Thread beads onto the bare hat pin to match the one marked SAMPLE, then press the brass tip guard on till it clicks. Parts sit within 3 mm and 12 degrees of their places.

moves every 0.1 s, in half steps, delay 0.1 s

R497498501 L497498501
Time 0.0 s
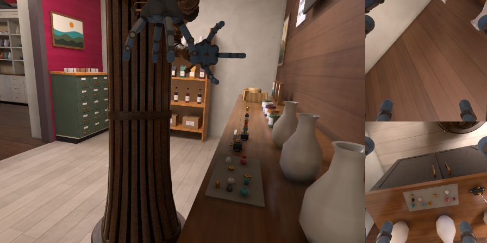C513 R482494436500600500595500531195t500390679i609500679m500609679r391500679e501434537 L534486483531502405499600502195t500609679i609500679m500391679r391500679e481459646

Li503500499r497500499
Li513500494r487500494
Li523500489r477500489
Li526500486r474500486
R496500502 Li522500486r478500486
Li515500489r485500489
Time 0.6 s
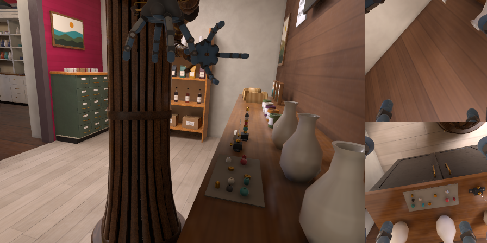C513 R483494436500600500595500531195t500390679i609500679m500609679r391500679e501434537 L534486483531502405499600502195t500610679i635500667m500391679r365500667e481459646

hold
Li504500496r496500496
Lt500499500
R492510495 Lt500494500m500506500
R481528485 L498500496t500489500m500511500
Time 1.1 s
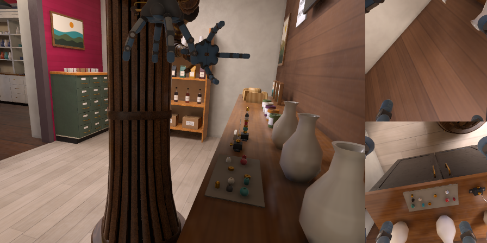C513 R482494436500600500595500531195t500390679i609500679m500609679r391500679e501434537 L534486483531502405499600502195t500609679i642500661m500391679r358500661e481459646

R469550474 Lt500489500m500511500
R460568463 Lt500491500m500511500
R456578458e487548456 Lt500494500m500511500
R452582456e482554453 Lt500495500m500511500
R451584457e482550453 Lt500495500m500511500
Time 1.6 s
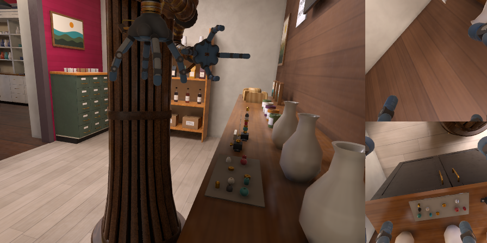C513 R473512427499600501595500531195t500390679i609500679m500609679r391500679e500443528 L535486482531502405499600502165t500594679i641500662m500409679r359500662e481460645

R453584458e481548452 Lt500493500m500511500
R453584458e478546453 Lt500492500m500511500
R452584456e474546451 Lt500492500m500511500
R452582456e472544451 Lt500492500m500511500
R453580458e471544453 Lt500492500m500511500
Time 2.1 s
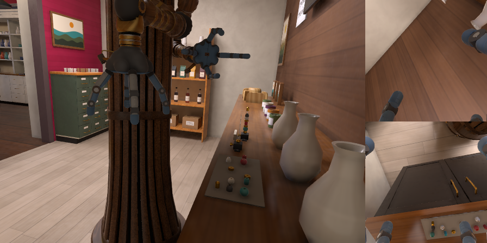C513 R461536414499600501595500531195t500390679i609500679m500609679r391500679e494456513 L535486482531502405499600502137t500583679i641500662m500425679r359500662e481460645

R459568464e474536462 Lt500492500m500512500
R468550475e478528472 Lt500492500m500512500
R482528484 Lt500492500m500512500
Lt500490500m500513500
R499500502 Lt500488500m500513500
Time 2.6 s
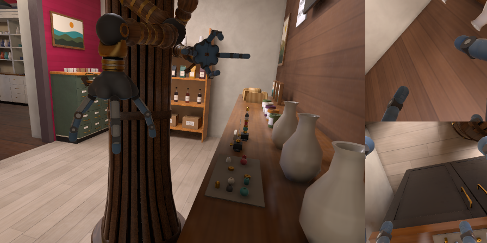C513 R453550406500600501595500531195t500390679i609500679m500609679r391500679e487465503 L534486482531502405499600502107t500570679i641500662m500443679r359500662e481460645

Lt500488500m500513495
L497498501t500487499m500513489
Lt500487500m500511488
Lt500487497m500512489
R493498500 L493496503t500488492m500511493
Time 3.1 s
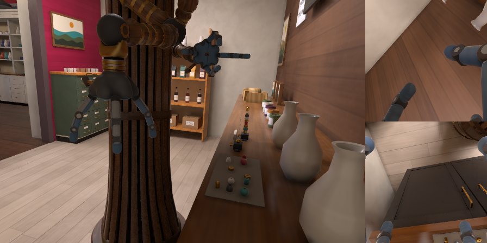C513 R453550407500600500595500531195t500390679i609500679m500609679r391500679e487465503 L535486482531502405499600502067t500550679i641500662m500463668r359500662e481460645

L493496503t500489488m500504496
R496498502 L494498501t500488487m500502498
Lt500488492m500502500
Lm500501500
Lt500500503i503500497m500507497r497500497
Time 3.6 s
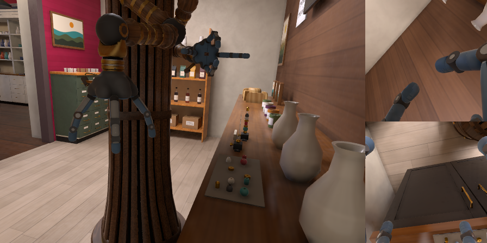C513 R452550407500600500595500531195t500390679i609500679m500609679r391500679e487465503 L534486482531502405499600502039t500530664i641500662m500471663r359500662e481460645

Lt500507503i505500496m500502500r495500496
Lt500502499
Lt500498497
Lt500494497i504500496r496500496 B500498501
Lm500499500 B500491504
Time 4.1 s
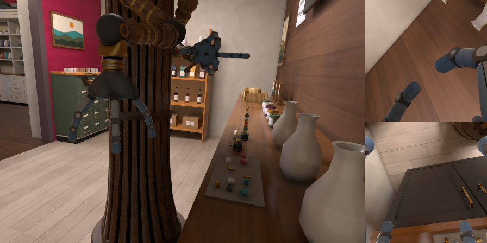C513 R452550406500600500595500531195t500390679i609500679m500609679r391500679e487465503 L534486482531502405499600502038t500531664i644500660m500474663r356500660e481460645

B500479510
Li504500496r496500496 B501466517
Li503500497r497500497 B501455523
B501446526
B502441528
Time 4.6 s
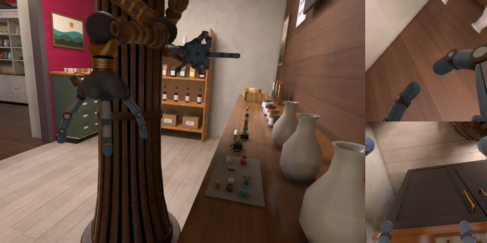C513 R445550401499600500593500537195t500390679i609500679m500609679r391500679e476465500 L522486482537502407499600502035t500528663i642500661m500473663r358500661e462460642

Li503500497r497500497 B502440529
B502443529
B502448527
Li503500497r497500497 B501455523
B501465517
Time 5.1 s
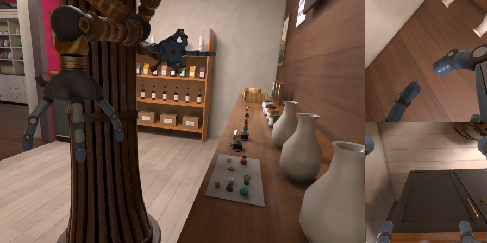C513 R432550390500600500589500546195t500390679i609500679m500609679r391500679e453465492 L500485478546502411499600502035t500528663i641500662m500473663r359500662e424460632

Li503500497r497500497 B501478511
Li506500495r497500497 B500490505
Lr494500494
Li505500496
Li503500497
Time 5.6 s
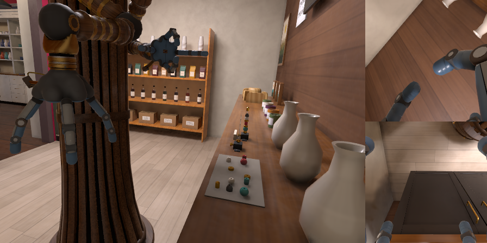C513 R429550387500600500587500549195t500390679i609500679m500609679r391500679e445465489 L495486477549502413499600502035t500528663i644500659m500473663r361500664e411460627

hold
hold
hold
hold
hold
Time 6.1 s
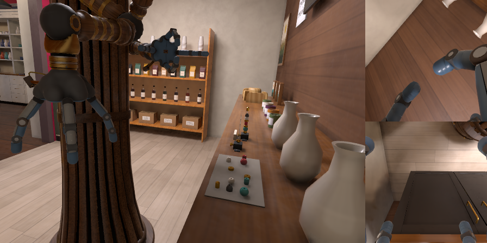C513 R429550387500600500587500549195t500390679i609500679m500609679r391500679e445465489 L494486477549502413499600502035t500528663i646500658m500473663r360500663e411460627

hold
R499500501 L497502503
R497508500e499510499 L496508502e499510499
R494522500e500524500 L496520499e500524500
R494532500e500534500 L496530499e500536500
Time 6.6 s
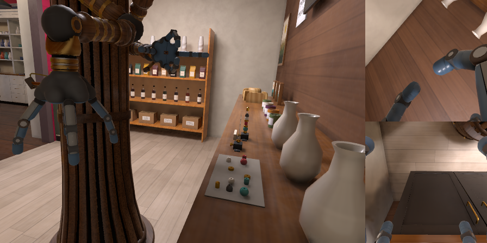C513 R429552387500600500587500549195t500390679i609500679m500609679r391500679e445466489 L495487478549502413499600502035t500528663i646500658m500473663r360500663e410460627

R497540500e500540500 L496540502e500540500
R499550501e499542499 L497550503e501544499
R496548502e499542499 L496548502e501544499
R496540502e500542500 L496540502e500542500
R497540500e500542500 L497540500e500542500
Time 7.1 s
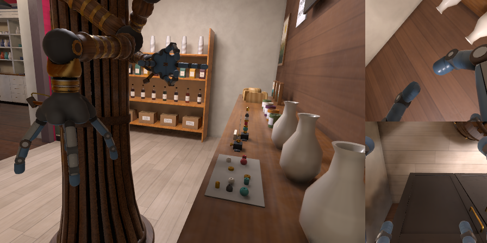C513 R429564387500600500587500549195t500390679i609500679m500609679r391500679e444477489 L495500477549502413499600502035t500528663i646500658m500473663r360500663e411472627

R497538500e500540500 L497538500e501540499
R496536502e500538500 L496534502e500538500
R496536502e500538500 L496534502e500538500
R499538501e500538500 L497538500e500540500
R499536501e500538500 L497536500e500540500
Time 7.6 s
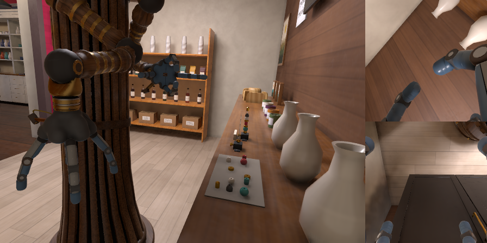C513 R429575387500600500587500549195t500390679i609500679m500609679r391500679e444488489 L495511477549502413499600502035t500528663i646500658m500473663r360500663e411483627

R497538500e500540500 L496538502e501540501
R497538500e501540499 L496538502e501540501
R497540500e500540500 L497540500e500542500
R497538500e500540500 L497536500e500540500
R496538502e500540500 L497536500e500540500
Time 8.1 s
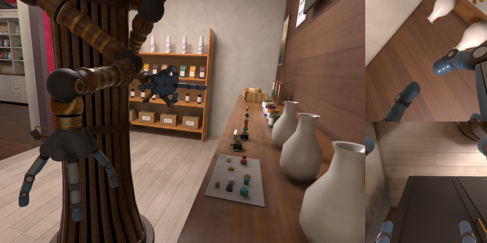C513 R429587387500600500587500549195t500390679i609500679m500609679r391500679e444499489 L495522477549502413499600502035t500528663i646500658m500473663r360500663e411494627

R496534502e501538501 L496534502e500538500
R499526501e503536500 L497528503e499536501
R499516501e503524500 L497516503e499526501
L497504500e500510500
hold
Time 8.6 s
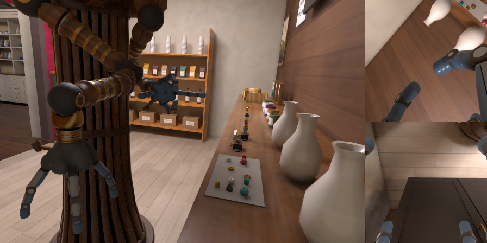C513 R429594387500600500587500549195t500390679i609500679m500609679r391500679e445509489 L495529478549502413499600502035t500528663i646500658m500473663r360500663e410504627

hold
hold
hold
L500502494
L504504487
L508506480
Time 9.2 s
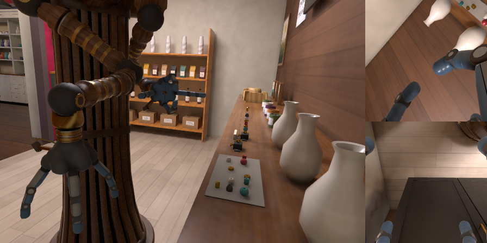C513 R429594387500600500587500549195t500390679i609500679m500609679r391500679e445508489 L495529477549502413499600502035t500528663i646500658m500473663r360500663e411504627

L511506474
L513508469
L516508466
L517510461
L520512458
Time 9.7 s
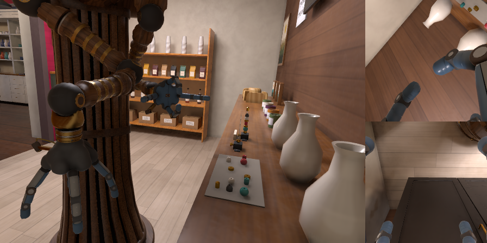C513 R429594387500600500587500549195t500390679i609500679m500609679r391500679e445508489 L499532469549502413499600501035t500528663i646500658m500473663r360500663e414515620

L519512457
L519510457501500501500
L520510458503500508500
L520510458506500517500
L520510456509498522500
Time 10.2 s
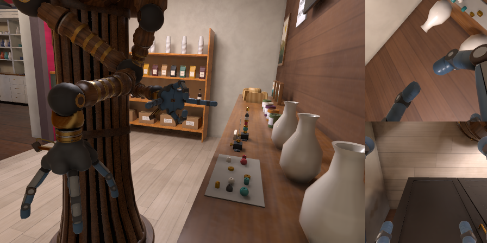C513 R429594387500600500587500549195t500390679i609500679m500609679r391500679e445508489 L506535456549504413496600502035t500528663i646500658m500473663r360500663e420528609

L520508456511498527500
L519506457512496528500
L519508457513496529500
L522508457513496529500
L522508457512494531500
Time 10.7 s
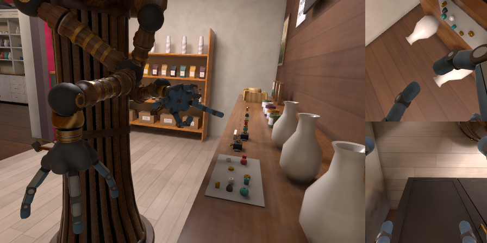C513 R429594387500600500587500549195t500390679i609500679m500609679r391500679e445508489 L512539444548524416471595511035t500528663i646500658m500473663r360500663e424541590

L520508456512492531500
L520508456513492529500
L522508457515490531500
L520508456515490531500
L522506454515490531500
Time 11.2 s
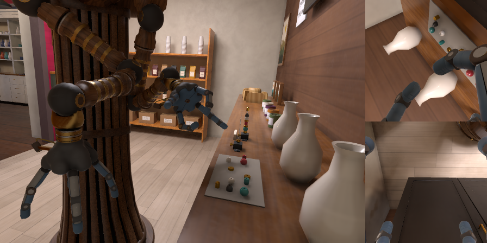C513 R429594387500600500587500549195t500390679i609500679m500609679r391500679e445508489 L518543431543547423444581518035t500528663i646500657m500473663r360500663e436552565

L522506454516488529500
L522506457516486529500
L520508456518484531500
L522508454518484528500
L522508454518484528500
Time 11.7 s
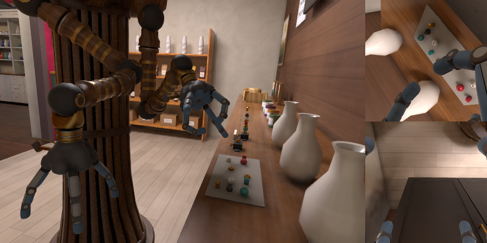C513 R429594387500600500587500549195t500390679i609500679m500609679r391500679e445508489 L525547419536569437421558519035t500528663i646500657m500473663r360500663e458557539

L520508456518484528500
L520506456518482525500
L522506454518482525500
L522508454518482525500
L522508454518480522500
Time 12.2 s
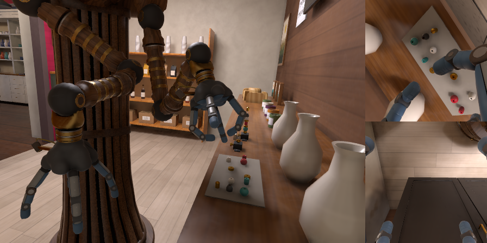C513 R429594387500600500587500549195t500390679i609500679m500609679r391500679e445508489 L531550407525586455407533512035t500528663i646500657m500473663r360500663e479551515

L522508454519480521500
R497498500 L520508456519480518500
L520508456519480518500
L519508457517482517500e544448431
L519508460517482517500
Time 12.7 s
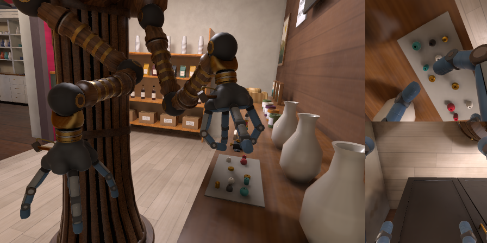C513 R429594387500600500587500549195t500390679i609500679m500609679r391500679e445508489 L538554394514596477401513496035t500528663i646500657m500473663r360500663e493538494

L515508467517480514500
L512508473516480512500
L509510481516482512500
L503508489516484510500
L498502496509490505500
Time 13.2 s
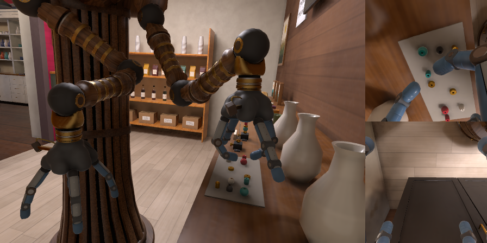C513 R429594387500600500587500549195t500390679i609500679m500609679r391500679e445508490 L542558386502600496402501479035t500528663i646500657m500473663r360500663e501525478

hold
L497498503
hold
L497498500
hold
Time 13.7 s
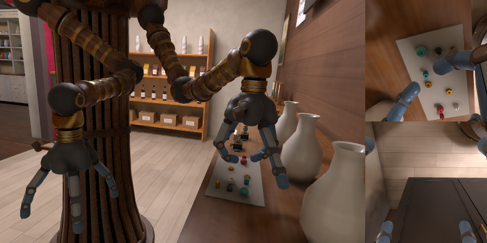C513 R429594387500600500587500549195t500390679i609500679m500609679r391500679e445508490 L542558386500600500403500475035t500528663i646500657m500473663r360500663e501522476

Le513492501
Le528490508
Le537488510
L499498501500500500500e538486512
Le540484513
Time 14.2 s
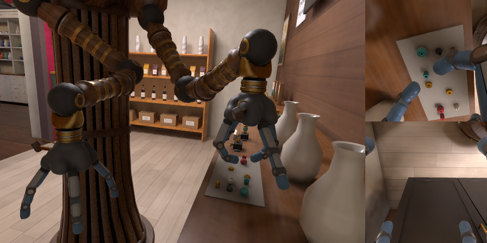C513 R429594387500600500587500549195t500390679i609500679m500609679r391500679e445508490 L542558385500600500403500475035t500528663i646500657m500473663r360500663e506521478

Le540482513
Le540480513
Le541478512
L497496503e541476512
Le540474510
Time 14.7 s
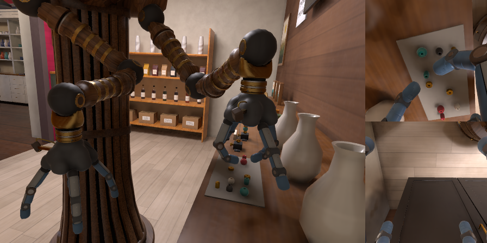C513 R429594387500600500587500549195t500390679i609500679m500609679r391500679e445508490 L542558385501600500403501475035t500528663i646500657m500473663r360500663e517517482

Le540472510
Le541470509
Le540468508
Le538464506
Le538462506
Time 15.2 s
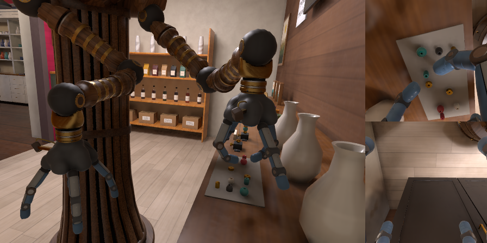C513 R429594387500600500587500549195t500390679i609500679m500609679r391500679e445508490 L542558385501600500403501475035t500528663i646500657m500473663r360500663e528511486

Le537460505
Le535458503
Le534454502
Le533452501
Le531450499
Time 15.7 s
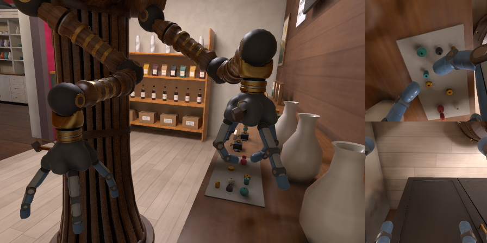C513 R429594387500600500587500549195t500390679i609500679m500609679r391500679e445508490 L542558385501600500403501475035t500528663i646500657m500473663r360500663e538500489

Le530450498
Le527448495
Le522446494
Le520444491
Le514456491
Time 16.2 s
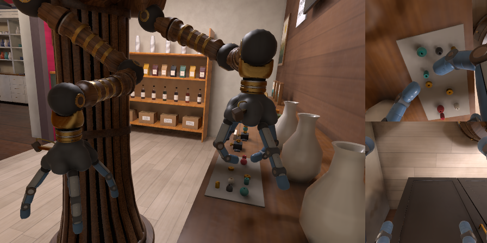C513 R429594387500600500587500549195t500390679i609500679m500609679r391500679e445508490 L542558385501600500403501475035t500528663i646500657m500473663r360500663e547486490

hold
hold
hold
L500512497
L501528496
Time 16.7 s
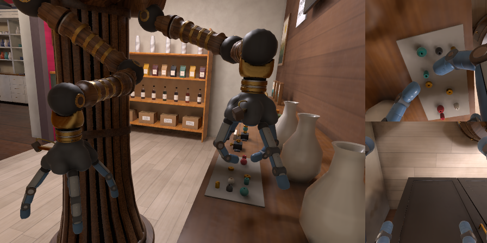C513 R429594387500600500587500549195t500390679i609500679m500609679r391500679e445508490 L542558385500600500403500475035t500528663i646500657m500473663r360500663e549480490

L503542494
L504548493
L503544494
L500532497e488510489
L497516500
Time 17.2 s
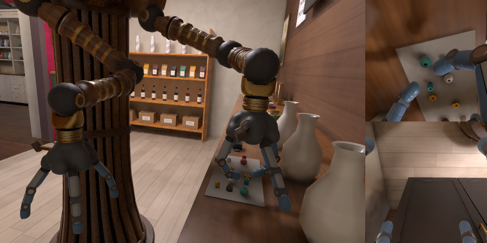C513 R429594387500600500587500549195t500390679i609500679m500609679r391500679e445508490 L544570383499600500403500475035t500528663i646500657m500473663r360500663e545485487

hold
hold
hold
hold
hold
L496520502
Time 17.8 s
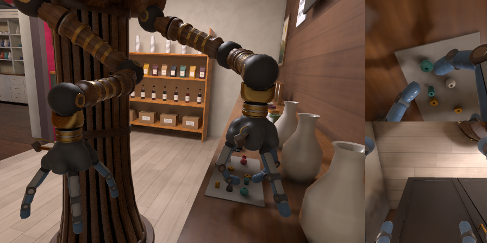C513 R429594387500600500587500549195t500390679i609500679m500609679r391500679e445509490 L544572383500600500403500475035t500528663i646500657m500473663r360500663e545486487

L496540502
L496542502
L496532502
L497518503
hold
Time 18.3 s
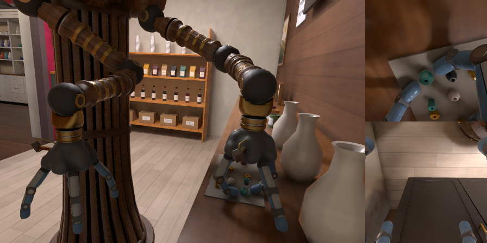C513 R429594387500600500587500549195t500390679i609500679m500609679r391500679e445509490 L544581383500600500403500475035t500528662i646500657m500473662r360500663e542490486

hold
Lt500498500i498500502m500503499r496500496
Lt500496498i493500506m500506497r499500500
Lt500495498i492500506m500508496r504500503
Lt500496498i492500506m500507497r507500505
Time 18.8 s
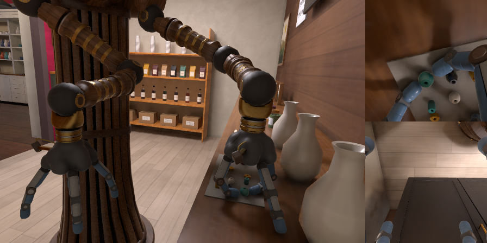C513 R429594387500600500587500549195t500390679i609500679m500609679r391500679e445509489 L544581383500600500403500475028t500524661i642500661m500477660r359500662e542490486

L497488503t500497499i492500506r508500506
L497472503t500497499i492500506m500503499r508500506e507484498
L499450507499498499500i492500505m500503499r508500506e514476505
L502434518t500498500i492500505m500502500r508500505e523474516
L507432545500498500500i492500505m500502500r508500505e535480542
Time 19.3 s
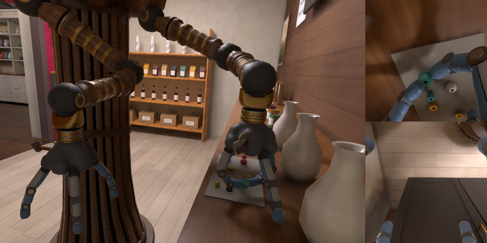C513 R429594387500600500587500549195t500390679i609500679m500609679r391500679e445508490 L544574384500600500403500474019t500521660i630500670m500482658r368500669e544488487

L512436572t500498500i492500505m500503499e543486565
L515448589501498501500t500498499i491500505r506500503e542492581
L518460597501496501500t500497499m500505498e536498584
L518466600r504500502e532498588
L516466599t500496499i497500501r504500502e528496587
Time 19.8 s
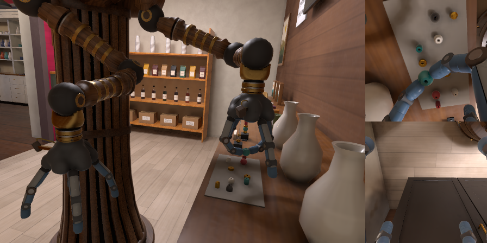C513 R429594387500600500587500549195t500390679i609500679m500609679r391500679e445508490 L549560406501600499404500472018t500520661i619500676m500482659r378500674e556484508

L516466599503498503500t500496498r504500502e522496587
L518466600i498500501m500505497e518496589
L518466600503498500500t500496498i499500500m500506497r503500501e515492589
L518466600503496500500e511490587
L518466600r502500501e506488589
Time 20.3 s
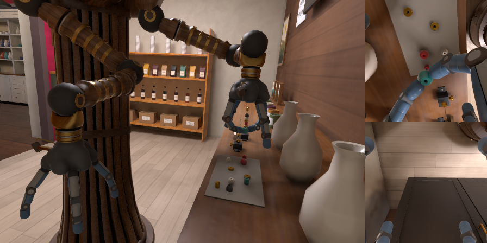C513 R429594387500600500587500549195t500390679i609500679m500609679r391500679e445508489 L554551433501600499405500470017t500520661i615500677m500483660r383500677e563483536

L518466600t500495497r501500500e501490589
L518466600503498503500e498486589
L516468599
L516474599503498500500
L516484593503496500500
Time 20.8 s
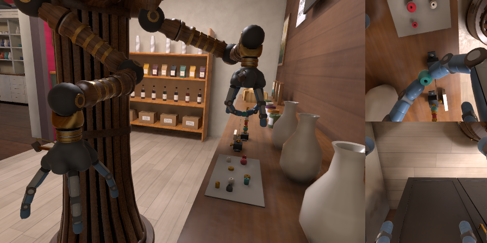C513 R429594387500600500587500549195t500390679i609500679m500609679r391500679e445509489 L560542461500600499405500469017t500519661i615500677m500482661r385500677e563480563

L513498573e483496564
L507508551501498501500e487498543
L502508524
L499502507
L497498500
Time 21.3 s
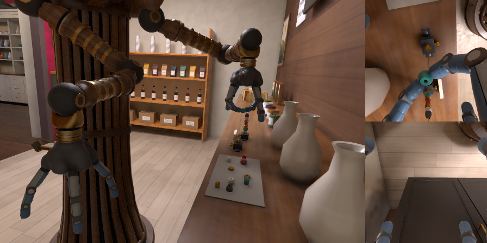C513 R429594387500600500587500549195t500390679i609500679m500609679r391500679e445509489 L563542475500600499406500467017t500519661i615500677m500482661r385500677e558480579

hold
hold
L492498506
L489500509
L492508506m500507496
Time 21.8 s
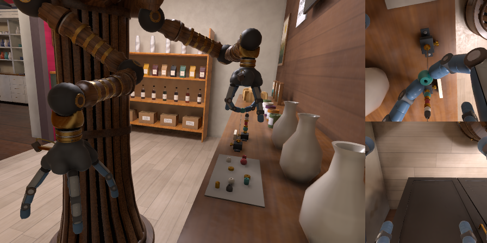C513 R429594387500600500587500549195t500390679i609500679m500609679r391500679e445509489 L562543476500600500406500467017t500519661i615500677m500482661r385500677e558480580

L496518502
L497528500
L499538501
L499554501e490524499
L496568502e489528497
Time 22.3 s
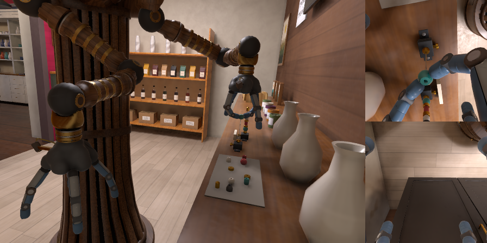C513 R429594387500600500587500549195t500390679i609500679m500609679r391500679e445509489 L562551476500600500406500467017t500519661i615500677m500482661r385500677e557484580

L496572502e487534496
L497570500e487534496
L497556500
L496538502
L496518502
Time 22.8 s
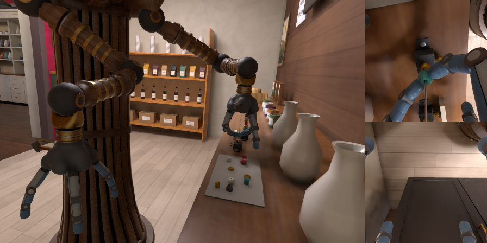C513 R429594387500600500587500549195t500390679i609500679m500609679r391500679e445509489 L562569476500600500406500467017t500519661i615500677m500482661r385500677e553492580

L496504502
hold
hold
L499496501t500497498m499506496
Lt500499500m500502499
L497494500t500501500m500499500
